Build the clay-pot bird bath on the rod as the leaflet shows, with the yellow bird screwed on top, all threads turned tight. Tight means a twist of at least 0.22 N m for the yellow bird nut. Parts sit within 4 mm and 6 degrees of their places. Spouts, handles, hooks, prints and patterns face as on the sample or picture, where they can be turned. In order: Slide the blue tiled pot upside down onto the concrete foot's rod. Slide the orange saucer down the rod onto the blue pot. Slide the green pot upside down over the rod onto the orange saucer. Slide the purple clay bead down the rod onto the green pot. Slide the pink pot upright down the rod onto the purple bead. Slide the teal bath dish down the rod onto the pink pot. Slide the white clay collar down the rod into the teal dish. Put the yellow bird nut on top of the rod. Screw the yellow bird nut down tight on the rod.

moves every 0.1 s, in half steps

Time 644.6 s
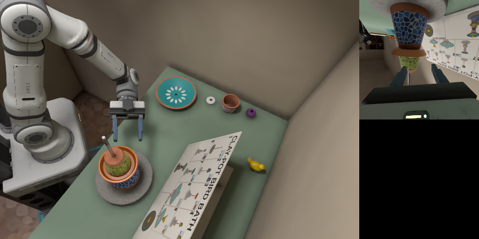C560 R465670329512507401598515513065e416587365

R580502533499450554500
R580506530496448555500
R580510530495448554500
R579512532492448554500
R579512532488446553500
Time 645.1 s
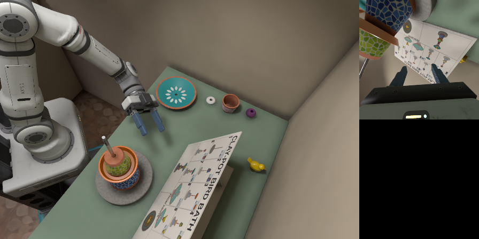C560 R487672338550520416562559551065e411584362

R578514533484444551500
R573518532483444550500
R572518534480444547500
R572518534478442546500
R570518533475442544500
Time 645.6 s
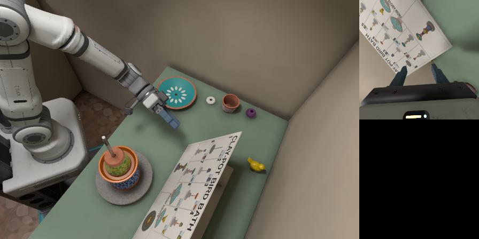C560 R506675346573535442504584555065e409583358

R569520532474440541500
R566520532473440540500
R564520531470440537500
R564520531469438534500
R564520528469438532500
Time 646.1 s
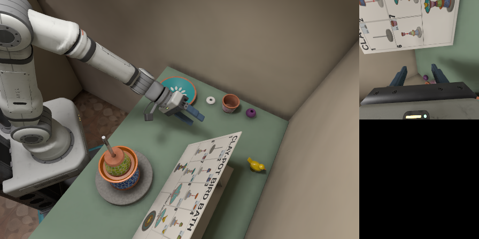C560 R523680354581550471454586520065e413584354

R562518527468438529500
R561518528466436525500
R561518528466436522500
R559516524466434519500
R559514524467434518500
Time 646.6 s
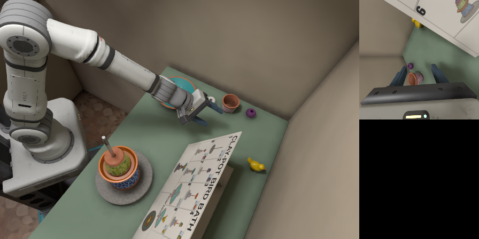C560 R538685361577564498440572465065e423588352

R559514524466434515500
R561512526466434509500
R561510526465432506500
R561508526468430503500
R562510527470430500500
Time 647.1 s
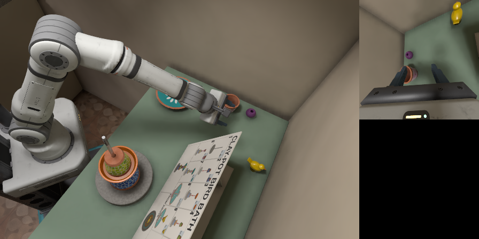C560 R552688366567573517465551421065e437596350

R562512527472430497500
R560512527472430494500
R558512526473430490500
R554514525474430488500
R552516524477430488500
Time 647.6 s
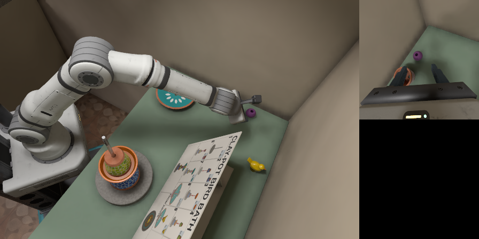C560 R568692374552577536527525407065e453609349

R548520523478428486500
R544526521479430484500
R534530518482434484500
R523530512485442486500
R512526507491456488500
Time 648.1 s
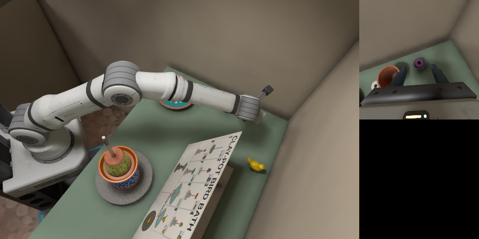C560 R578698378536580548576504436065e467627348

R505522504494472491500
R499514502499484494500
R497508500500492497500
hold
hold
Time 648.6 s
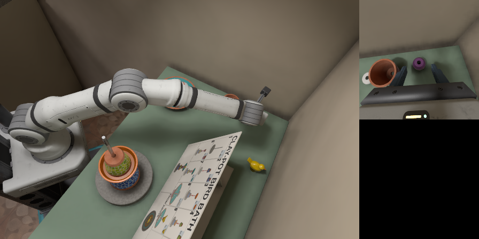C560 R578702379532580551585499448065e470631347

hold
hold
R504510505
R508520513
R513534522
R515538524
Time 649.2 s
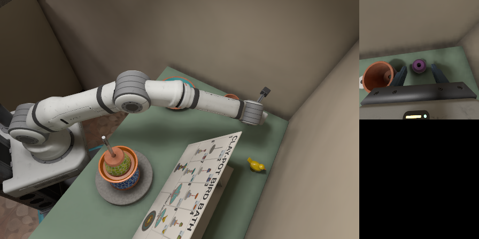C560 R580706382532580551585499447065e472634348

R512532521
R509520514501500498488
R504510508
R503506502
hold
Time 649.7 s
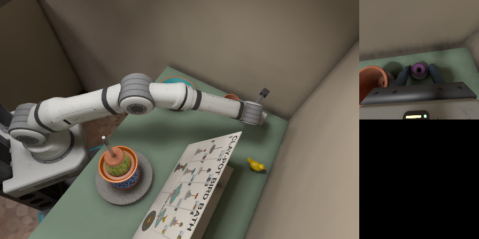C560 R582711384533579551585499447053e474639350

hold
hold
R500500500500500500477
hold
hold
hold
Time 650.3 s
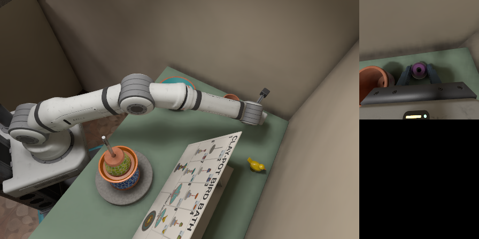C560 R582711384533579551585499447042e474639350

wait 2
R498482499
R496460499
R488430493498502499500
R472414487497504500500
R449410474497508500500
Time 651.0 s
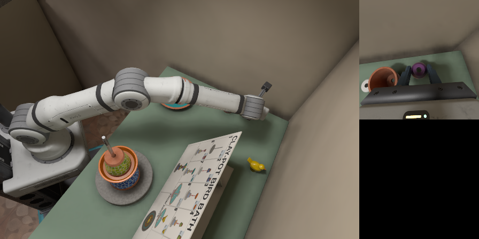C560 R580699383534580550584498446042e470631349

R428416463496512502500
R418422456496514502500
R414424455496514502500
R414430455496512502500
R412430454497512500500
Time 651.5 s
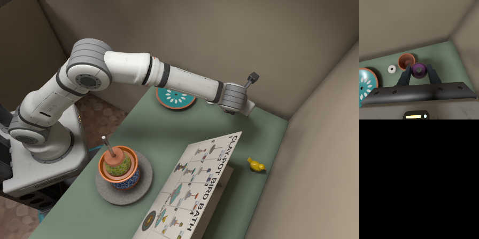C560 R562682374538581545578497438042e449605346

R412432451497512500500
R410434450499514502500
R411436448499512502500
R411438448499512502500
R410440447499512502500
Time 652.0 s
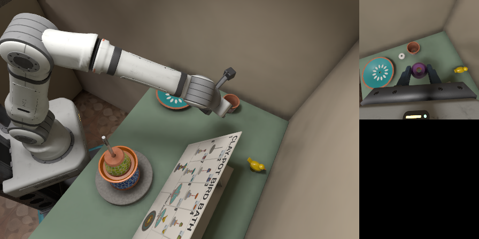C560 R537664361543582539570496429042e424588343

R408440446500512500500
R408442446502512501500
R406444445502512501500
R408446443502512501500
R408446443500512500500
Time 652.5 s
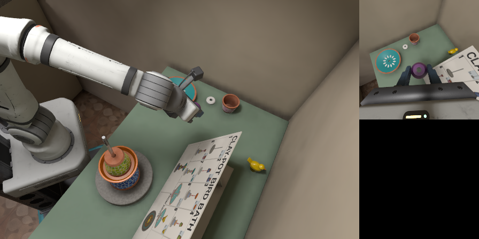C560 R514650347547581535562497422042e398580343

R409446442501512498500
R408448443501512498500
R409448442502512501500
R409448442502512501500
R407448440502512501500
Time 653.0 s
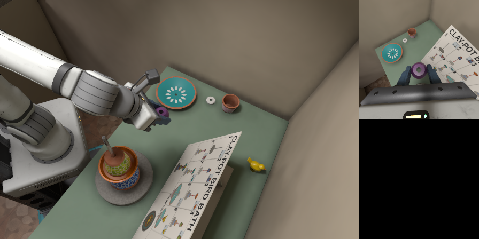C560 R490637333551580530554498416042e375579349

R407448440501512498500
R407450440500512500500
R407452440502512501500
R413454442502510501500
R424460448502510501500
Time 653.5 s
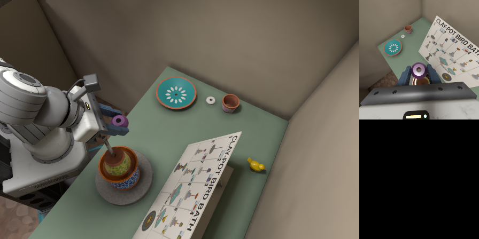C560 R467625319555579526545498410042e363582361

R448476463
R470492477500504500500
R487502488
R496506495
hold
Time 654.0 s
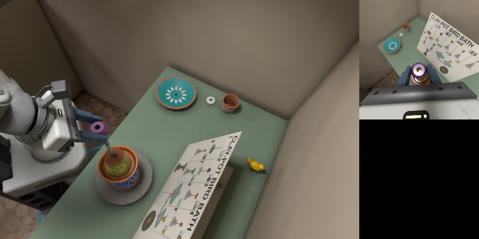C560 R459623313556579524541499409042e363583366

hold
hold
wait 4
R500510500
R500520500
R500526500
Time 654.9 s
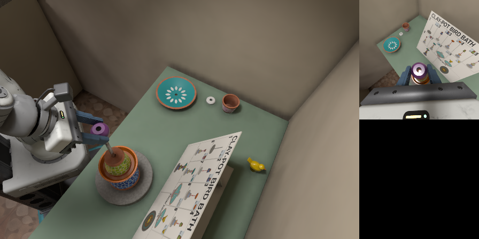C560 R459625313556579524541499409042e363583366

R501524498
R500526500
R500530500
R500548500
R500566500
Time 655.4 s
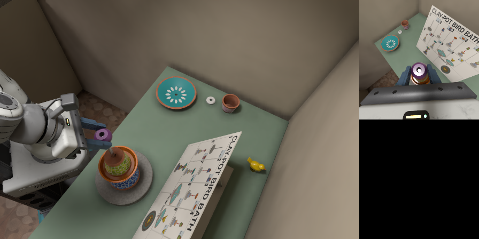C560 R459633313556579524542499409042e363582366

R500582500
R500588500
R500584500
R500574500
R498554499
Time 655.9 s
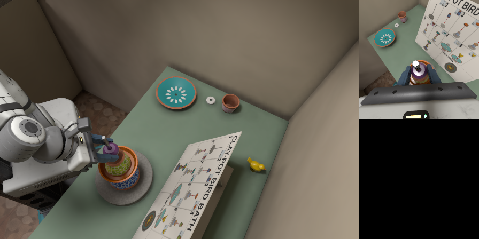C560 R459654313556579525542499409042e366582363

R498534499
R500518500
R499508502500500500518
R500504500
hold
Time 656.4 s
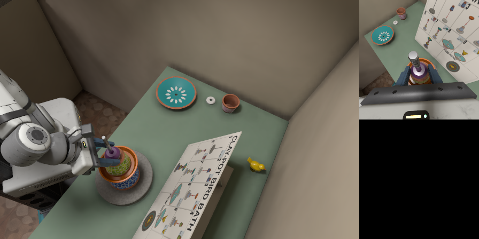C560 R459659313556579524542499409051e367581362

hold
R500498500
hold
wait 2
R491486496
R483470492499500502536
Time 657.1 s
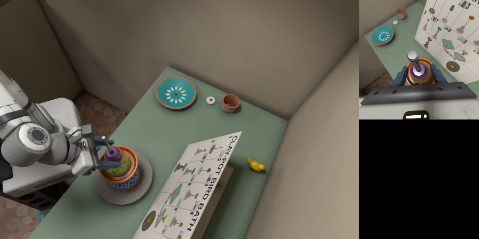C560 R459658313556579524541499409060e367581362

R488446499498500503500
R506430509497500508500
R537428528496500512500
R565436546495498514500
R586452559496498512500
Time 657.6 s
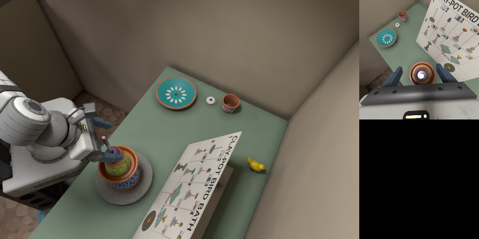C560 R464643317550584522542499409095e363582361

R592468564498496509500
R595494566503496502500
R594520568505494496500
R590546567506492492500
R584562565508490489500
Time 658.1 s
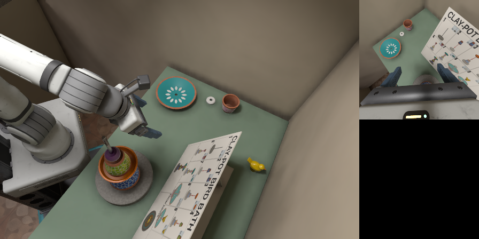C560 R487643334547585525546501411096e373579349

R583570562510490487500
R582568561510488487500
R582568561508488486500
R582568561508488486500
R580568563508488486500
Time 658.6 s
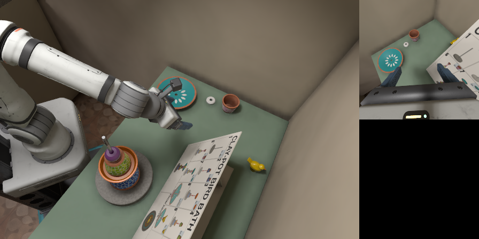C560 R507659349552577536555502416096e392579344

R583566562510488487500
R583568562510486487500
R583566560508486486500
R583566560508488486500
R582566561508488486500
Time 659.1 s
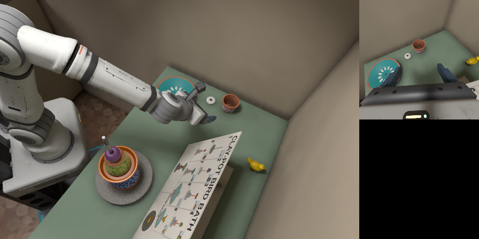C560 R528675365555569547564501423096e418585343

R582568561510488487500
R581566558510488487500
R576560555508488489500
R568554549507490488500
R549540534504492491500
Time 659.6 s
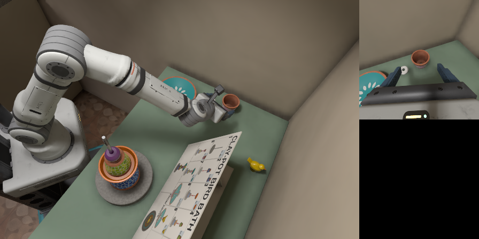C560 R548690380556560558572500431096e442599346

R532526521505496494500
R517512508502498497500
R510506503
hold
R500502500
